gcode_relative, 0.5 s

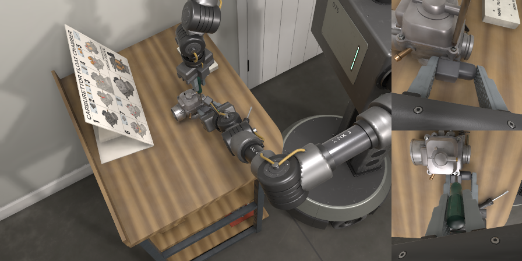R 537 -98 971, 0 0 -100, -88 -48 0, 18. L 523 -86 834, 19 -79 -58, -97 -24 0, 50. Base. Camera 623 654 1989, -3 -50 -86, -96 26 -12

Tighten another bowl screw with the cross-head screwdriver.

T1 G91 G1 X-0.1 Y0.1 Z-0.7 A-0.1 B0.3 C2.2 S8.0
T2 G91 G1 X0.0 Y0.0 Z0.0 A0.0 B0.0 C0.0 S40.9
